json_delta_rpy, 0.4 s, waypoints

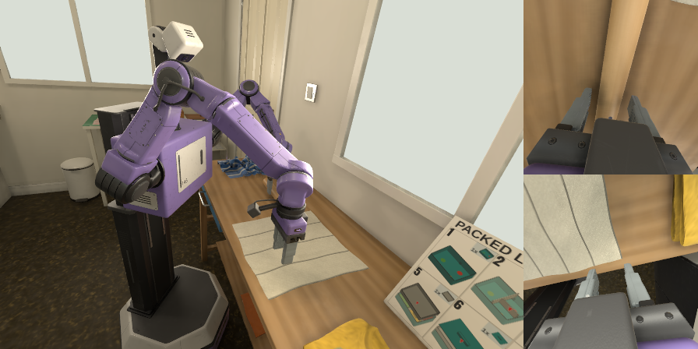R 504 -218 919, 0 0 -100, 56 -83 0, 44. L 400 279 819, 0 0 -100, -84 -55 0, 62. Base. Camera 530 -695 1357, -19 88 -43, 97 25 9

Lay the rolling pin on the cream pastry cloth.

{"right": {"position": {"x": 11.0, "y": 37.9, "z": -8.0}, "rotation": {"roll": 0.2, "pitch": -0.1, "yaw": 3.2}}, "left": {"position": {"x": 0.0, "y": 0.0, "z": -20.0}, "rotation": {"roll": -0.2, "pitch": -0.1, "yaw": 0.2}}, "base": {"forward": 0.5, "left": 0.0, "turn_left": 0.0}}
